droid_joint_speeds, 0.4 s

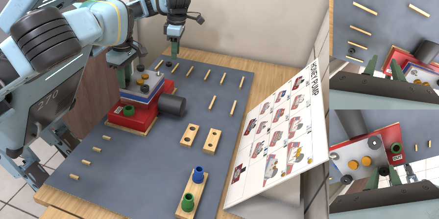R joints 153 -4 -97 102 -57 75 103, 310 102 144, 0 0 -100, -6 -100 0, 29. L joints 125 70 -74 121 105 -109 -117, 398 341 155, 0 0 -100, 16 -99 0, 39. Torso joints 397. Base. Camera 714 -551 626, -29 73 -62, 92 38 1

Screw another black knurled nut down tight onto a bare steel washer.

[0.24, -0.04, -0.21, 0.00, 0.25, -0.22, 1.88, 0.81, -0.01, 0.00, 0.00, 0.00, -0.01, 0.01, 0.00, 0.65, 0.002, 0.000, 0.000, 0.000]
